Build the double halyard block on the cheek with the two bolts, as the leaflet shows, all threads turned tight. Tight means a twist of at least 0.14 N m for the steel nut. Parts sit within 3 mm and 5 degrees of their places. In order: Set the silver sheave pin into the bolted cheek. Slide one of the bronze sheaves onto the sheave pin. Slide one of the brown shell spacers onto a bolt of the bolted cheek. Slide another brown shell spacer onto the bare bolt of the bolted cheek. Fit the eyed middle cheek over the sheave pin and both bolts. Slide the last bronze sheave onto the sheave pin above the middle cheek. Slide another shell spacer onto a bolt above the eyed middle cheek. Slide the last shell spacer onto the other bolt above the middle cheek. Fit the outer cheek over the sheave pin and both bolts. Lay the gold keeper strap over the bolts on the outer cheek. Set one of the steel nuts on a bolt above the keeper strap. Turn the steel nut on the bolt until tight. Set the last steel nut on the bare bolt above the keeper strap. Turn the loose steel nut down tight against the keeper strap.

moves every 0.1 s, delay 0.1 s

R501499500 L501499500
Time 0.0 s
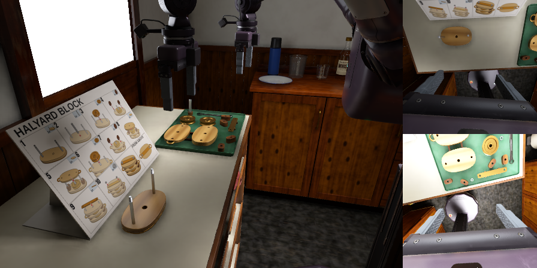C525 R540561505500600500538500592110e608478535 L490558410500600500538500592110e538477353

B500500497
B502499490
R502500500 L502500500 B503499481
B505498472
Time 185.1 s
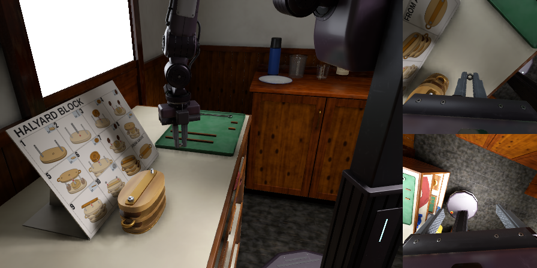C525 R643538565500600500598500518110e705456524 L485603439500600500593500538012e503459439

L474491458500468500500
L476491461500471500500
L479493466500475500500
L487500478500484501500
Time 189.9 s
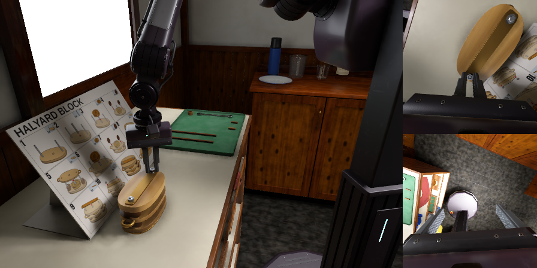C525 R643538565500600500598500518110e705456524 L469608415500600500400500500012e492479455

L502500498500555501510
L502500498500545500509
L502500498500532500500
L502499498500517500500
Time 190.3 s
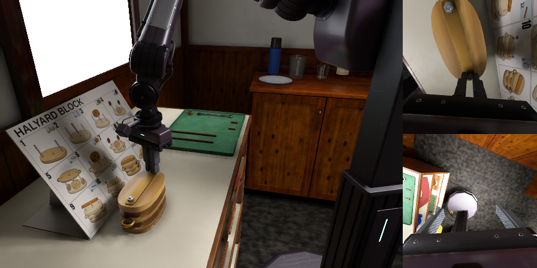C525 R643538565500600500598500518110e705456524 L469608415500600501426500568012e491482459

L501499499
hold
hold
hold
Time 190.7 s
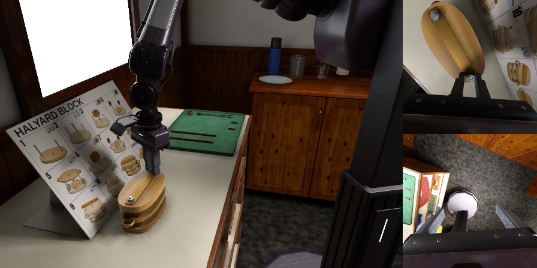C525 R643538565500600500598500518110e705456524 L469608415500600501433500574021e491482459

hold
hold
hold
L501500499500477500500
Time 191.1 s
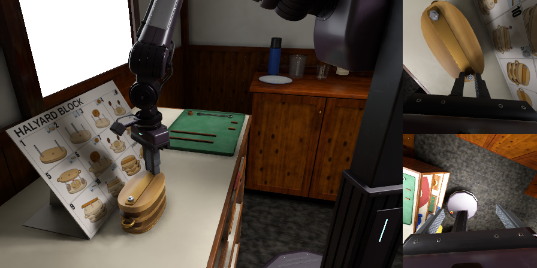C525 R643538565500600500598500518110e705456524 L469608415500600500433500574021e491482459

L501500499500453500500
L501499499500446500500
L501499499500446500500
L501499499500445500500
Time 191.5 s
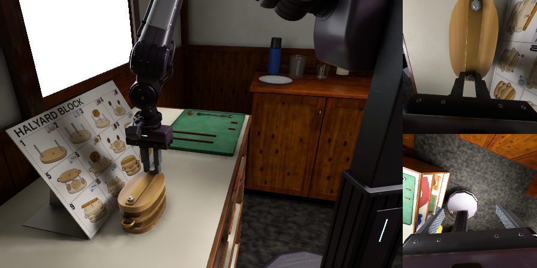C525 R643538565500600500598500518110e705456524 L469608415500600500402500518021e491480456

L501499499500445500500
L501499499500445500500
L501499499500445500500
L501499500500445500500
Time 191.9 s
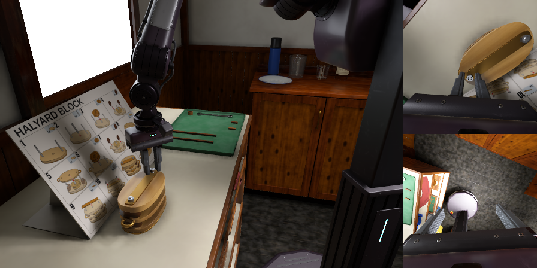C525 R643538565500600500598500518110e705456524 L469608415500600501421500438021e492477452

L501499500500446500500
L501499499500445500500
L501499499500445500500
L501499499500446499500
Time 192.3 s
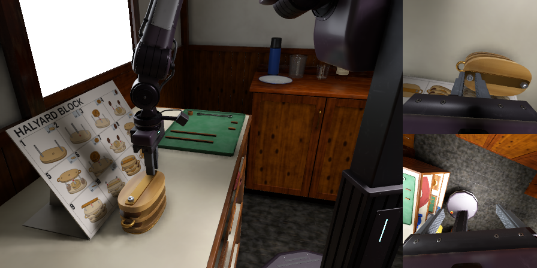C525 R643538565500600500598500518110e705456524 L469608415500600500504500400021e493474447

L501499499500446499500
L501500499500445500500
L501500499500445500500e502497492
L501499499500445500500
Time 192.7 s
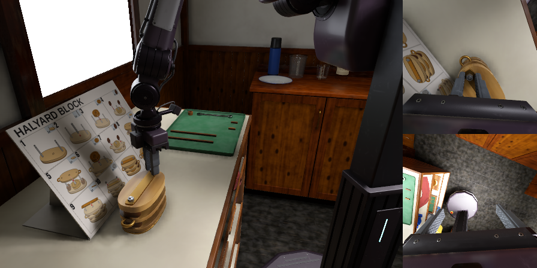C525 R643538565500600500598500518110e705456525 L469609415500600501577500436021e495473442

L501499500500445500500
L501499499500445499500
L501499499500446499500
L501499499499446500500
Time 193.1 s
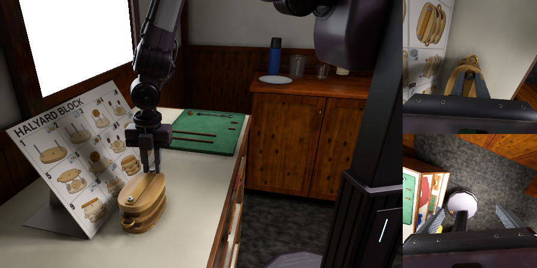C525 R643538565500600500598500518110e705456525 L469608415500600501600500504021e496471438

L501499499499445500500
L501499500500445500500
L501499499500448500479
L501499499500457500500
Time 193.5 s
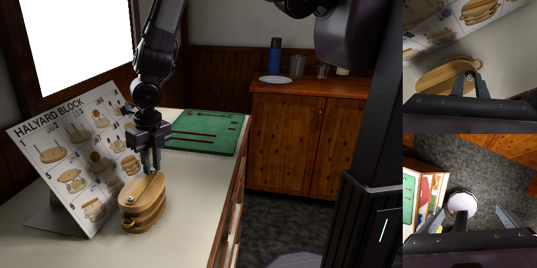C525 R643538565500600500598500518110e705456525 L469608415500600500557500582021e499470431

L501499499500469500500
L501499500501484500500
hold
L501499499500500500500
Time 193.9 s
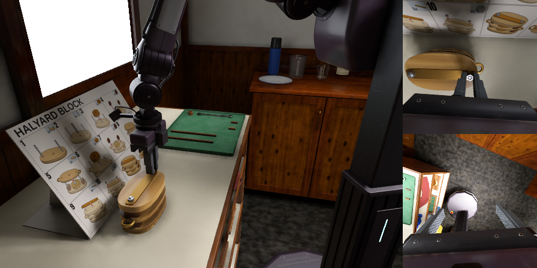C525 R643538565500600500598500518110e705456525 L469608415500600501530499595012e500469428

hold
hold
hold
L501499499500523500500
L501500499500546500500
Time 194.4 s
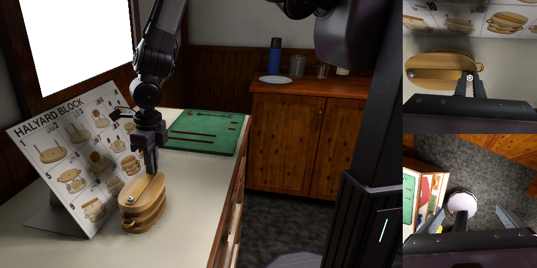C525 R643538565500600500598500518110e705456525 L469608415500600500544500590012e499469429

L501500499500554500500
L501500499500555501500
L501500499500555501500
L501500499500554500500
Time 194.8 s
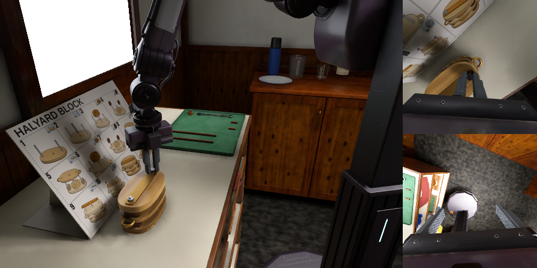C525 R643538565500600500598500518110e705456525 L469608415500600500596500528012e497470436

L501500499500554500500
L501500499500555501500
L501500499500555501500
L501500499500555500500
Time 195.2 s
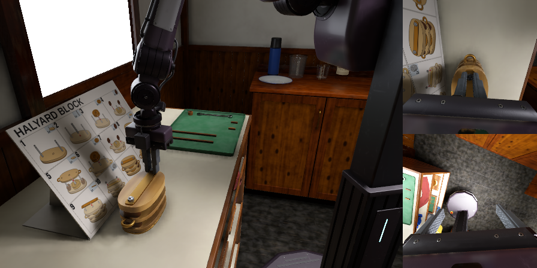C525 R643538565500600500598500518110e705456525 L469608415500600500585500448012e495472441

L501500499500555500500
L501500499501555500500
L501500499501555500500
L501500499500554501500
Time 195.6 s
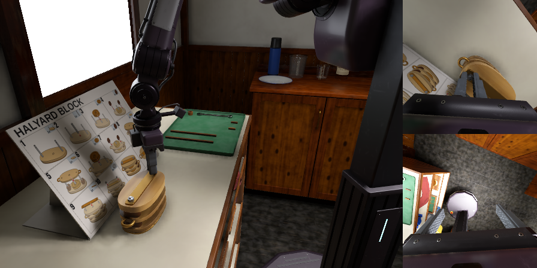C525 R643538565500600500598500518110e705456525 L469608415501600500518500402012e494474446

L501500499500554501500
L501500499501555500500
L501500499501555500500
L501500499500555501500e497508512
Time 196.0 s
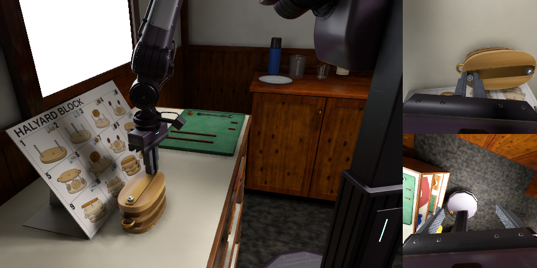C525 R643538565500600500598500518110e705456525 L469608415501600500439501421012e492476450

L501500499500554501500
L501500499500554500500
L501500499500555500500
L501500499500555500500
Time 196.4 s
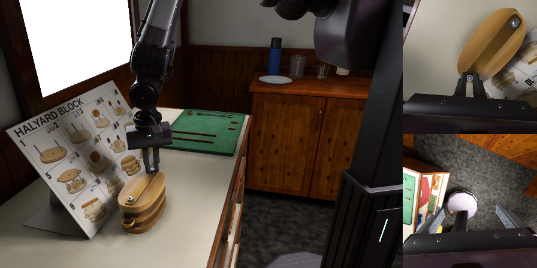C525 R643538565500600500598500518110e705456525 L469609415500600500402500482012e492479454

L501500499500555500500
L501500499501553501510
L501500499501543500509
L501500499500531500500
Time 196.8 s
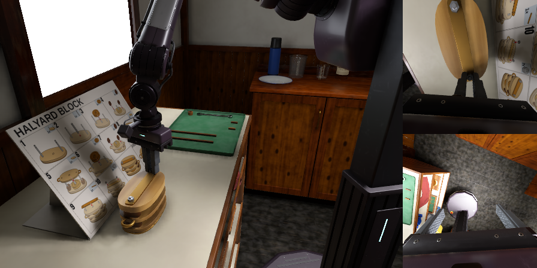C525 R643538565500600500598500518110e705456525 L469609415500600501423500564012e491482458

L501500499500516500500
L501499499500505500500
hold
hold
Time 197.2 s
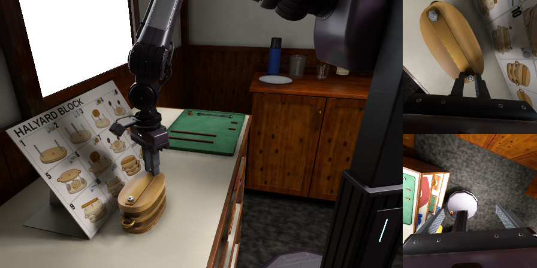C525 R643538565500600500598500518110e705456525 L469609415500600500433500574021e491482458

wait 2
L501499499500477500500
L501499499500453500500
L501499499500446500500
L501499499500446500500
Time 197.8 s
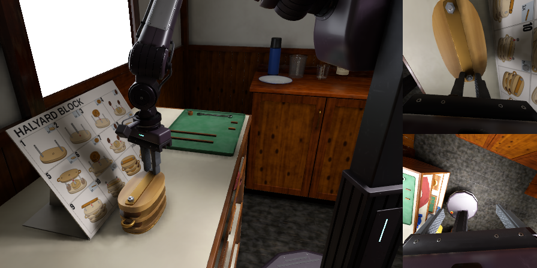C525 R643538565500600500598500518110e705456525 L469609415500600500407500537021e491480456

L502499499500445500500
L502499499500445500500
L501499499500445500500
L501499499500445500500
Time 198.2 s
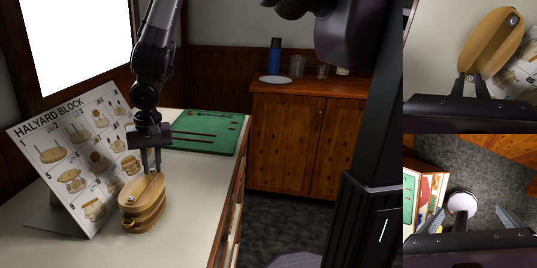C525 R643538565500600500598500518110e705456525 L469609415500600501410500456021e492477452

L501499499500446500500
L501499499500446500500
L501499500500445500500
L501499500500445500500
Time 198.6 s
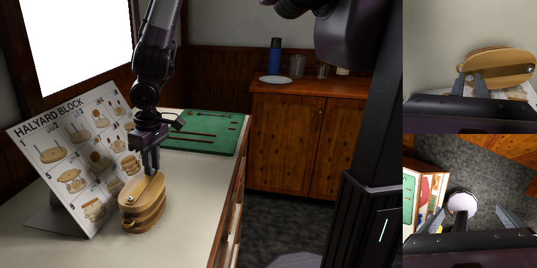C525 R643538565500600500598500518110e705456525 L469609415500600501472501404021e493475448

L500499499500445499500
L501499499500445499500e502497493
L501499499500446500500
L501499499499446500500
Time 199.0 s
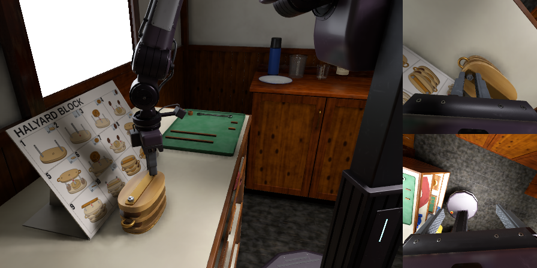C525 R643538565500600500598500518110e705456525 L469608415500600501544501410021e494474445

L501499500500445500500
L501499499500445500500
L501499499500445500500
L501499499500445499500
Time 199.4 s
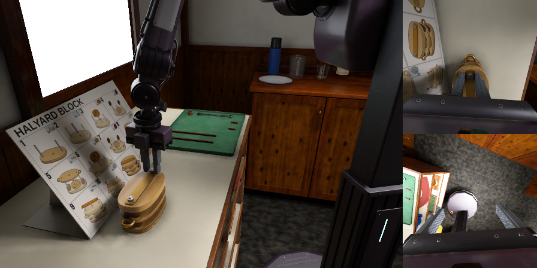C525 R643538565500600500598500518110e705456525 L469608415500600501596500472021e495472440

L502499499500445499500
L501500499500446500500
L501499499500446500500
L501499499500447500479
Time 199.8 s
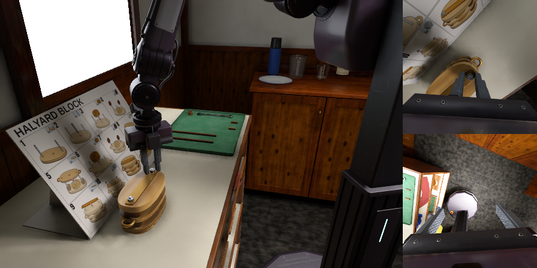C525 R643538565500600500598500518110e705456525 L469609415500600501579500561021e498470432

L502499500500457500500
L501499500500469500500
L501499499500484500500
L501499499500495500500
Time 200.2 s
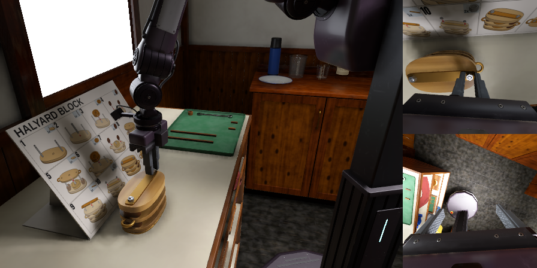C525 R643538565500600500598500518110e705456525 L469608415500600500532500595012e500469428

hold
hold
hold
hold
L501499499500524500500
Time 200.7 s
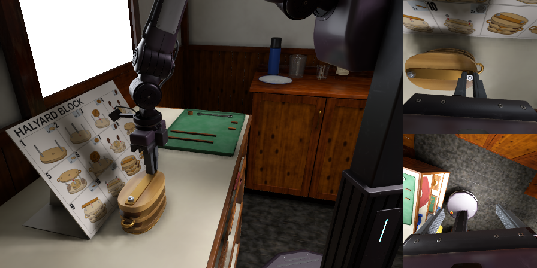C525 R643538565500600500598500518110e705456525 L469608415500600500530500595012e500469428

L501499499500547500500
L501499499500554500500
L501500499500554500500
L501500499500554501500
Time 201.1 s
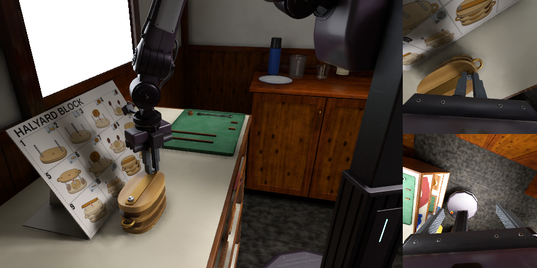C525 R643538565500600500598500518110e705456525 L469608415501600500588499548012e497470434

L501500499500555501500
L501500499500555500500
L501500499500555500500
L501500499500555501500
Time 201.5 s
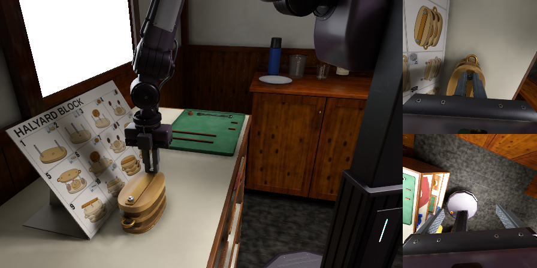C525 R643538565500600500598500518110e705456525 L469608415501600500594500466012e495472440

L501500499501554501500
L501500499501554500500
L501500499500555501500
L501500499500555501500
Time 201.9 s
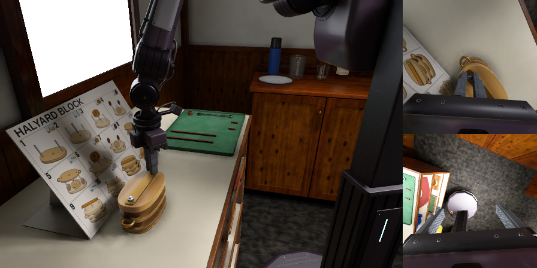C525 R643538565500600500598500518110e705456525 L469608415500600500538500407012e494474445

L501500499500554501500e496507514
L501500499500554500500
L501500499500555500500
L501500499501555500500
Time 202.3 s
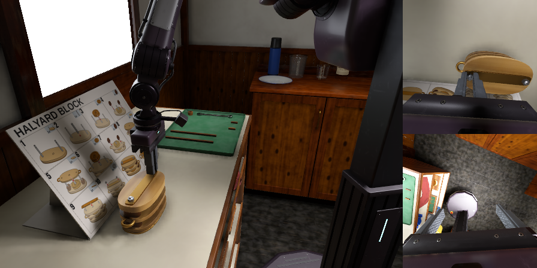C525 R643538565500600500598500518110e705456525 L469608415500600500456500410012e492476450

L501500499501554500500
L501500499500555501500
L501500499500555501500
L501500499500555500500
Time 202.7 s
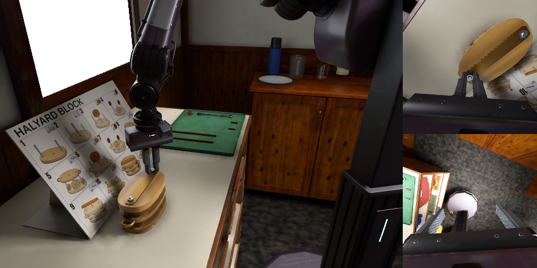C525 R643538565500600500598500518110e705456525 L469609415500600500404500472012e492479454

L501500499500554500500
L501500499500554500500
L501500499500553500510
L501500499500543500509
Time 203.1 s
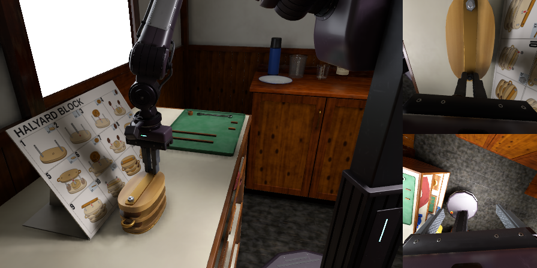C525 R643538565500600500598500518110e705456525 L469609415500600500410500543012e491481457

L501500499500531500500
L501500499500517500500
hold
hold
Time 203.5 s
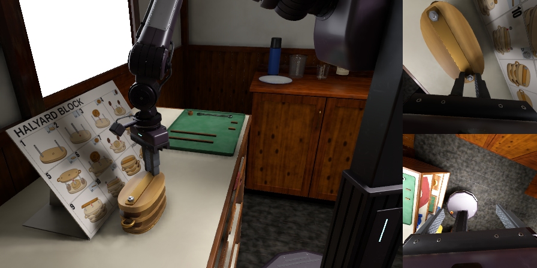C525 R643538565500600500598500518110e705456525 L469609415501600500433500574021e491482459

hold
hold
L501499499500477500500
L501499499500453500500
L502499499500446500500
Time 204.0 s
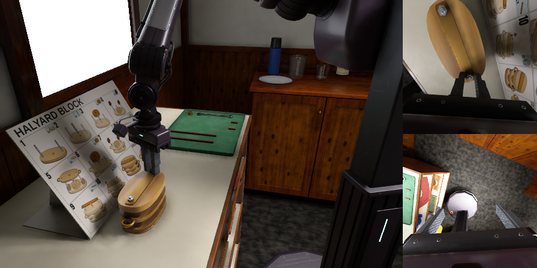C525 R643538565500600500598500518110e705456525 L469609415501600500417500556021e491482458

L502499499500446500500
L501499499500445500500
L501499499500445500500
L501499499500445500500
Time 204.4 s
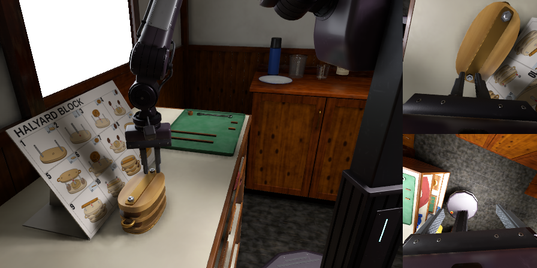C525 R643538565500600500598500518110e705456525 L469609415500600501403501476021e492479454

L501499499500445500500
L501499500500446500500
L501499500500446500500e502496495
L501499499499445500500
